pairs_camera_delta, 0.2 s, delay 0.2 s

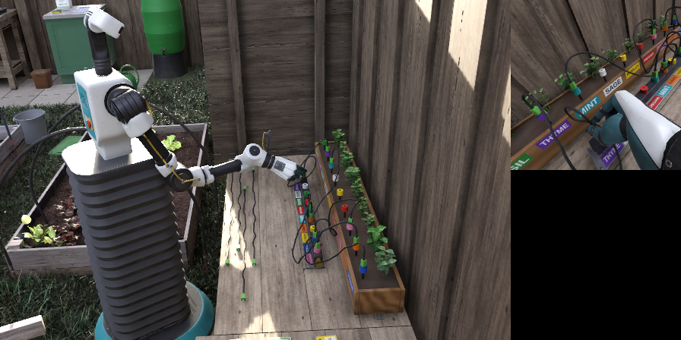R 194 1 2073, 71 20 67, 59 35 -73, 0, tips 14 37 124, 16 53 126, 6 45 63, -10 43 56, -22 42 51. Base. Camera 1066, -6 -88 -47

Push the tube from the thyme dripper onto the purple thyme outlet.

position x=-14 y=+1 z=-11 rotation rx=+0.0 ry=+0.0 rz=+0.0 grip=+11 thumb thumb_x=+1 thumb_y=-10 thumb_z=+0 index index_x=-2 index_y=+13 index_z=-1 middle middle_x=+0 middle_y=-1 middle_z=+10 ring ring_x=+0 ring_y=-3 ring_z=+10 little little_x=+1 little_y=-2 little_z=+9 | base forward=+0 left=+0 turn_left=+0.0
